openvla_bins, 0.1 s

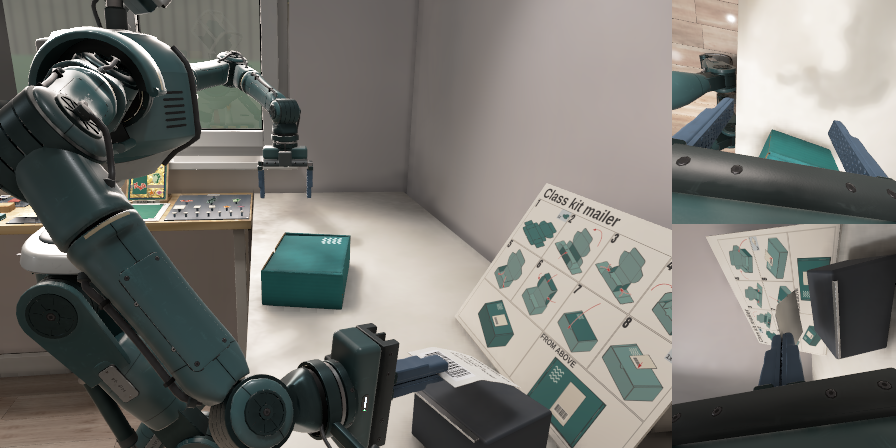R 105 156 529, 85 -4 52, -10 97 23, 0. L -131 -81 1282, -1 96 28, 100 -1 9, 110. Base. Camera 441, 2 -96 -29

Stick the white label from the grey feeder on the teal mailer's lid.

128 128 128 128 128 128 0 128 128 128 128 128 128 254 115 128 128
